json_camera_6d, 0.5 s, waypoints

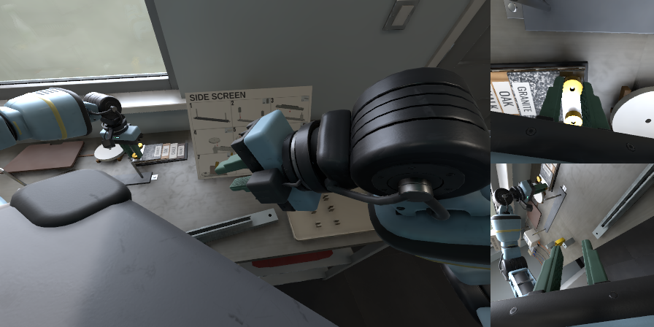R -21 19 283, -66 18 73, 59 73 35, 26. L -424 -36 702, 0 65 76, -100 -5 5, 23. Base. Head 29 49. Camera 553, 0 -66 -75
{"right": {"position": [-0.021, 0.019, 0.283], "rotation": [0.474, -0.656, 0.587, 0.585, 0.733, 0.347], "gripper": 0.026}, "left": {"position": [-0.424, -0.036, 0.702], "rotation": [-0.074, 0.755, -0.651, -0.997, -0.054, 0.051], "gripper": 0.023}, "base": [0.000, 0.000, 0.000], "head": [0.498, 0.851]}

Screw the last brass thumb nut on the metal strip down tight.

{"right": {"position": [-0.021, 0.019, 0.283], "rotation": [0.474, -0.656, 0.587, 0.585, 0.733, 0.347], "gripper": 0.026}, "left": {"position": [-0.424, -0.036, 0.702], "rotation": [-0.057, 0.756, -0.652, -0.998, -0.041, 0.040], "gripper": 0.034}, "base": [0.000, 0.000, 0.000], "head": [0.497, 0.851]}
